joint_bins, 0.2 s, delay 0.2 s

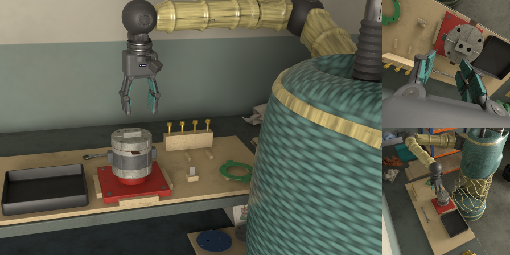R joints 109 36 84 110 106 90 -86, 668 -53 218, 1 0 -100, 36 93 1, 57. Torso joints 552. Base. Camera -247 658 642, 66 -65 -38, -69 -72 3

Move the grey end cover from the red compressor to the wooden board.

127 124 126 129 127 125 137 129 128 128 128 128
